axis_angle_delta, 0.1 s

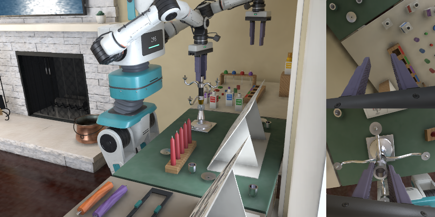R 334 115 1042, -1 1 -100, -31 -95 -1, 29. L 519 481 1159, 0 0 -100, -92 39 0, 46. Base. Camera 857 -1291 1426, -44 83 -34, 89 45 -5

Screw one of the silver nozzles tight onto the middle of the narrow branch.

right position: 0.0 -0.1 -0.1; rotation: -0.02 0.00 -1.00 27.6; gripper: 1.7
left position: 0.0 0.0 0.0
base: 0.0 0.0 0.0
